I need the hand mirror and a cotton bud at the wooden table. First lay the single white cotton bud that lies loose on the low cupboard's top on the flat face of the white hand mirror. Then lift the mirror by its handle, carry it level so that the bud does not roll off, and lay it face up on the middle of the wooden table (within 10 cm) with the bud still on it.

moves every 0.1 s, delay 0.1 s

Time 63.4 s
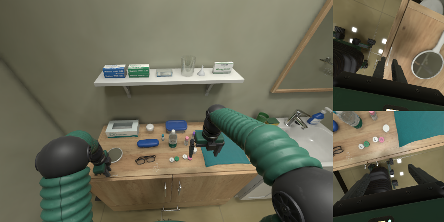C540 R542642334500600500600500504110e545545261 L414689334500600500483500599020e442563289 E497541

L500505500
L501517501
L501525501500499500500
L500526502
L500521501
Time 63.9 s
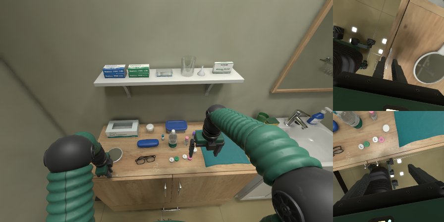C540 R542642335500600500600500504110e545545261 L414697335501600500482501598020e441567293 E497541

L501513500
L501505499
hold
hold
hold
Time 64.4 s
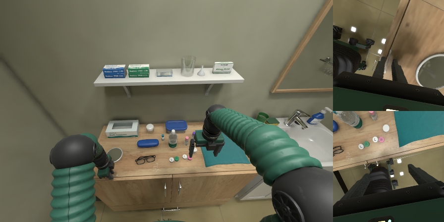C540 R542642335500600500600500504110e545545261 L414702335500600500482500598020e439571296 E497541

L500500498499500500497
hold
L501500498500500500497
hold
L500500499500500500497
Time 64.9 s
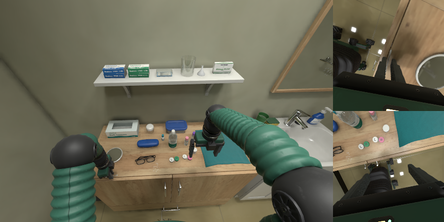C540 R542642334500600500600500504110e545545261 L414702335500600500482500598014e440571296 E497541

hold
L500500499500500500497
hold
L501500499500500500497
hold
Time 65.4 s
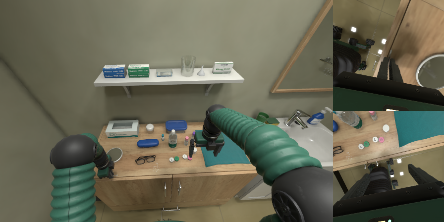C540 R542642335500600500600500504110e545545261 L414702335500600500482500598002e440571296 E497541

hold
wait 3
L500487500
L500475503
L497468516500502500500
L495471529500503500500
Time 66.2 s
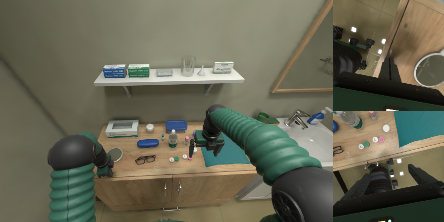C540 R542642334500600500600500504110e545545261 L414698335500600500482500598002e441568294 E497541

L493481541499504500500
L491493548499504500500
L490500550500505500500
L491501548501505500500
L493505537501504500500
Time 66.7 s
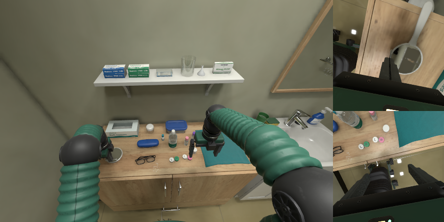C540 R542642334500600500600500504110e545545261 L410690357500600499489501599002e440577301 E497541

L496509525501504500500
L498507512
L499502504
hold
hold
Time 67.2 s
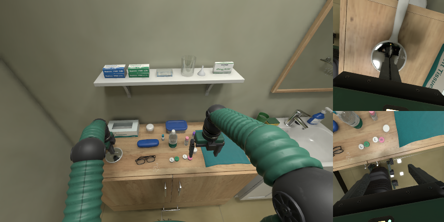C540 R542642334500600500600500504110e545545261 L408693369500600499495501600002e437588306 E497541

hold
hold
L501497499
hold
L501497498
hold
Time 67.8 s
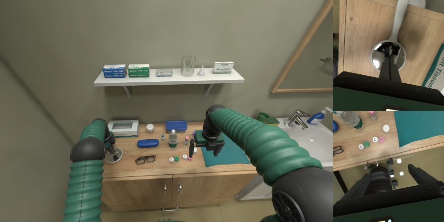C540 R542642334500600500600500504110e545545261 L408693369500600499495501600002e437587306 E497541

hold
hold
L500508498
L500516498
L500515498
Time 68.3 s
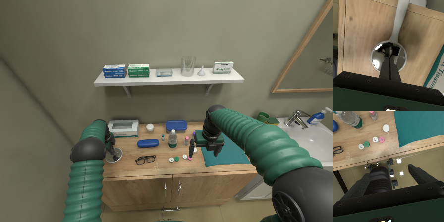C540 R542642334500600500600500504110e545545261 L408695369500600499495501600002e437588307 E497541

L500508499501500500523
L500502499
hold
hold
hold
